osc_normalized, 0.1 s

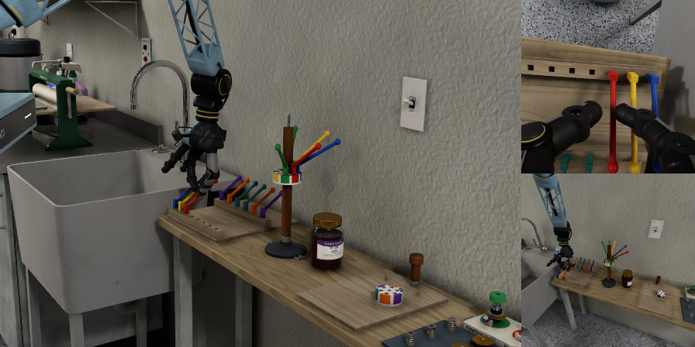R 548 388 107, -13 -2 -99, -56 83 6, 12, tips 0 -19 176, 30 125 157, 0 16 178, -30 125 157. Camera 579 -1423 612, 7 96 -25, 100 -7 1

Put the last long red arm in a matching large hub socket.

[-0.003, 0.001, -0.004, -0.006, 0.002, 0.000, 0.84, 0.000, 0.000, 0.000, 0.000, 0.000, 0.000, 0.000, 0.000, 0.000, 0.000, 0.000, 0.000]
